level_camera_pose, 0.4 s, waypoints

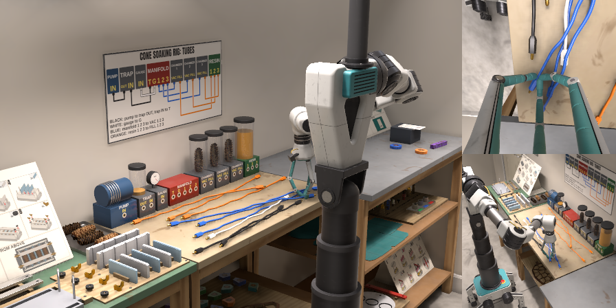R 268 772 2234, 7 100 3, -41 0 91, 1, tips 0 -11 199, 4 3 199, -2 4 195. Base. Camera 1634, 0 26 96, 100 0 0
R567693809507600503459500591001t500500500i500500500m500500500 B500500500

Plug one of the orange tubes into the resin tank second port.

R567693809507600503458500591027t500494501i514507501m483506506
